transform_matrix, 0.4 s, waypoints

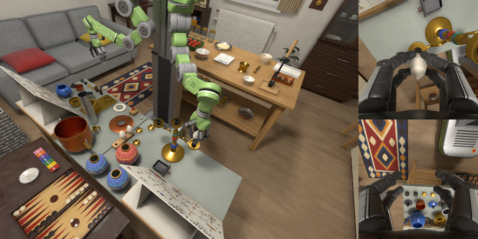R 185 -482 182, 0 0 -100, -8 100 0, 65, tips 18 -40 146, 18 40 146, -18 40 146, -18 -40 146. L 453 589 260, 1 -1 -100, -36 -93 1, 7, tips 19 11 146, 18 -12 146, -18 -14 146, -18 13 145. Base. Camera 939 749 883, -61 -33 -72, -56 82 10
right matrix: -0.997 -0.076 0.001 0.185 -0.076 0.997 -0.003 -0.482 -0.001 -0.003 -1.000 0.182; gripper: 0.065; thumb: 0.018 -0.040 0.146; index: 0.018 0.040 0.146; middle: -0.018 0.040 0.146; ring: -0.018 -0.040 0.146
left matrix: 0.931 -0.364 0.012 0.453 -0.364 -0.931 -0.015 0.589 0.016 0.010 -1.000 0.260; gripper: 0.007; thumb: 0.019 0.011 0.146; index: 0.018 -0.012 0.146; middle: -0.018 -0.014 0.146; ring: -0.018 0.013 0.145
base: 0.000 0.000 0.000

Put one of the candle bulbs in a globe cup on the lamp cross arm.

right matrix: -0.997 -0.077 0.001 0.185 -0.077 0.997 -0.001 -0.482 -0.001 -0.001 -1.000 0.182; index: 0.018 0.041 0.146; ring: -0.018 -0.040 0.147
left matrix: 0.672 -0.741 0.009 0.452 -0.741 -0.672 -0.017 0.588 0.019 0.005 -1.000 0.253; gripper: 0.000; thumb: 0.017 -0.002 0.140; index: 0.020 0.008 0.137; middle: -0.016 0.007 0.136; ring: -0.016 -0.007 0.137
